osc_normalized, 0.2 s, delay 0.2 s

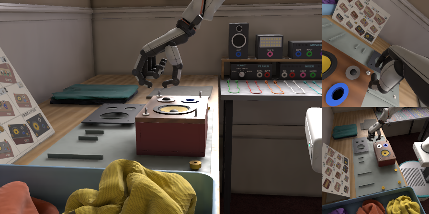R 618 -126 129, 1 9 -100, 98 19 3, 14, tips 25 41 154, 25 91 157, 9 62 105, -14 57 94, -30 55 85. Base. Camera 257 999 347, 29 -93 -23, -96 -29 -2

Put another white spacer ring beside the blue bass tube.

[0.004, -0.025, -0.157, -0.006, -0.006, 0.040, 0.79, 0.000, 0.000, 0.000, 0.000, 0.000, 0.000, 0.000, 0.000, 0.000, 0.000, 0.000, 0.000, 0.000, 0.000, 0.000, 0.000, 0.000, 0.000]
